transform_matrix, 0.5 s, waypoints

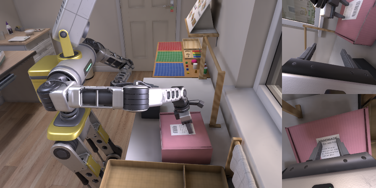R 563 -53 117, 30 1 -95, 4 -100 0, 47. L 396 97 209, 97 -2 -24, -24 1 -97, 81. Base. Camera 418 -803 810, -9 83 -55, 100 6 -6
right matrix: 0.952 0.039 0.304 0.563 0.037 -0.999 0.012 -0.053 0.304 0.000 -0.953 0.117; gripper: 0.047
left matrix: -0.019 -0.236 0.972 0.396 -1.000 0.009 -0.018 0.097 -0.005 -0.972 -0.236 0.209; gripper: 0.081
base: 0.000 0.000 0.000

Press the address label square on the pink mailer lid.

right matrix: 0.951 0.037 0.305 0.570 0.037 -0.999 0.007 -0.054 0.305 0.004 -0.952 0.115
left matrix: -0.017 -0.238 0.971 0.397 -1.000 0.009 -0.015 0.097 -0.006 -0.971 -0.238 0.208
